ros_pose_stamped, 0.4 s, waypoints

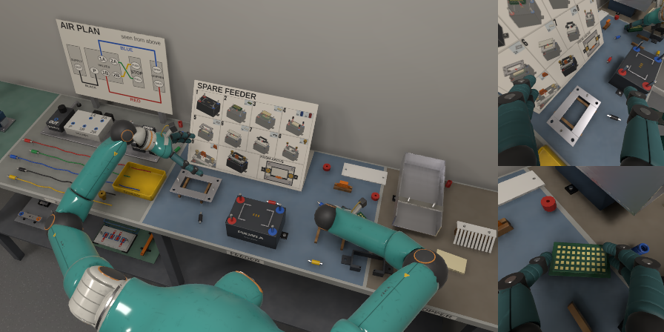R 577 -261 880, 53 -45 -72, -57 -82 8, 80, tips 0 -52 145, 12 40 147, -12 50 147. L 548 287 1043, 44 -62 -65, -81 -59 0, 126, tips 0 75 145, 12 -74 147, -12 -74 147. Base. Camera -217 -205 2054, 59 24 -77, 34 -94 -3
right_pose: {position: {x: 0.5774, y: -0.2606, z: 0.8796}, orientation: {x: 0.889, y: -0.266, z: 0.344, w: 0.148}}
right_gripper: {position: 0.0799}
right_thumb: {thumb_x: 0.0000, thumb_y: -0.0524, thumb_z: 0.1453}
right_index: {index_x: 0.0115, index_y: 0.0397, index_z: 0.1466}
right_middle: {middle_x: -0.0115, middle_y: 0.0497, middle_z: 0.1467}
left_pose: {position: {x: 0.5478, y: 0.2874, z: 1.0426}, orientation: {x: 0.809, y: -0.413, z: 0.372, w: 0.192}}
left_gripper: {position: 0.1261}
left_thumb: {thumb_x: 0.0000, thumb_y: 0.0751, thumb_z: 0.1454}
left_index: {index_x: 0.0115, index_y: -0.0741, index_z: 0.1465}
left_middle: {middle_x: -0.0115, middle_y: -0.0741, middle_z: 0.1465}
base: {forward: 0.0000, left: 0.0000, turn_left: 0.000}

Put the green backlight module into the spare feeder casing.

right_pose: {position: {x: 0.5774, y: -0.2606, z: 0.8967}, orientation: {x: 0.888, y: -0.266, z: 0.344, w: 0.148}}
right_gripper: {position: 0.0664}
right_thumb: {thumb_x: 0.0000, thumb_y: -0.0497, thumb_z: 0.1452}
right_index: {index_x: 0.0115, index_y: 0.0417, index_z: 0.1466}
right_middle: {middle_x: -0.0115, middle_y: 0.0421, middle_z: 0.1467}
left_pose: {position: {x: 0.5478, y: 0.2874, z: 1.0427}, orientation: {x: 0.809, y: -0.413, z: 0.372, w: 0.191}}
base: {forward: 0.0002, left: 0.0001, turn_left: 0.000}
